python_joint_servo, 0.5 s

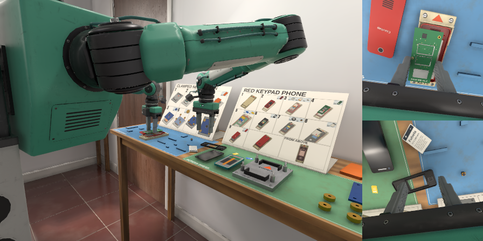R joints 103 36 -114 102 -83 72 -107, 583 -165 84, 0 0 -100, 18 98 0, 56. L joints 80 35 -90 105 81 -86 59, 550 125 40, -1 0 -100, -18 -98 0, 43. Torso joints 578. Base. Camera -192 -579 305, 80 56 -21, 58 -82 3
right.servo_j([1.801, 0.621, -1.991, 1.775, -1.440, 1.260, -1.870])
right.gripper.move(0.056)
left.servo_j([1.397, 0.614, -1.579, 1.830, 1.410, -1.507, 1.037])
left.gripper.move(0.043)
torso.move(0.578)
base.move(0.000, 0.000, 0.000)

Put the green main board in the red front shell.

left.servo_j([1.390, 0.591, -1.580, 1.825, 1.402, -1.506, 1.057])
left.gripper.move(0.040)
